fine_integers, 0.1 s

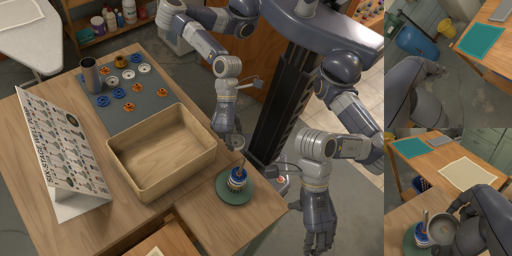R 445 126 251, -16 40 -90, 93 37 0, 36, tips 15 11 124, 15 77 125, 7 45 63, -10 42 56, -22 42 51. L 556 439 331, -1 0 -100, -50 -87 0, 96, tips 15 12 123, 21 -106 124, 4 -106 125, -13 -107 122, -28 -104 102. Base. Camera 965 438 1126, -42 -41 -81, -74 67 5
44514,12607,25144,-15497,-22751,-3435,3563,1525,1059,12437,1513,7740,12513,659,4504,6257,-1011,4231,5629,-2197,4203,5111,55617,43850,33069,30340,-8068,-96,9600,1506,1198,12309,2108,-10568,12423,399,-10622,12529,-1253,-10687,12155,-2815,-10439,10221,0,0,0

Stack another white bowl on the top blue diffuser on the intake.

45261,16436,24773,-15615,-22690,-3500,2008,1609,2409,12337,1617,6578,12334,662,4467,6294,-1020,4248,5596,-2162,4209,5123,55623,43826,33054,30344,-8074,-100,9600,1506,1198,12309,2108,-10568,12423,399,-10622,12529,-1253,-10688,12155,-2814,-10439,10221,1,-1,0
